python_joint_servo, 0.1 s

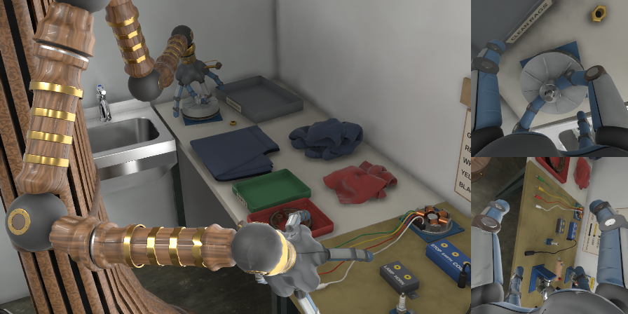R joints -49 -34 79 106 78 -82 -12, 461 -478 206, 48 55 -68, 88 -31 37, 195, tips 0 -110 179, 109 0 179, 0 109 179, -109 0 179. L joints 43 9 27 91 2 -89 49, 329 753 66, 15 12 -98, 49 -87 -3, 32, tips 0 29 163, 116 0 177, 0 -23 162, -116 0 177. Torso joints 580. Base. Camera 219 -1336 962, 10 87 -49, 99 -14 -5
right.servo_j([-0.849, -0.588, 1.374, 1.852, 1.358, -1.429, -0.214])
right.gripper.move(0.195)
right.move_thumb(0.000, -0.110, 0.179)
right.move_index(0.109, 0.000, 0.179)
right.move_middle(0.000, 0.109, 0.179)
right.move_ring(-0.109, 0.000, 0.179)
left.servo_j([0.754, 0.157, 0.477, 1.583, 0.035, -1.553, 0.855])
left.gripper.move(0.032)
left.move_thumb(0.000, 0.029, 0.163)
left.move_index(0.116, 0.000, 0.177)
left.move_middle(0.000, -0.023, 0.162)
left.move_ring(-0.116, 0.000, 0.177)
torso.move(0.580)
base.move(0.000, 0.000, 0.000)

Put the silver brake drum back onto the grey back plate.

left.servo_j([0.752, 0.156, 0.476, 1.585, 0.035, -1.553, 0.857])
left.gripper.move(0.017)
left.move_thumb(0.000, 0.024, 0.159)
left.move_middle(0.001, -0.015, 0.158)
left.move_ring(-0.115, 0.000, 0.177)
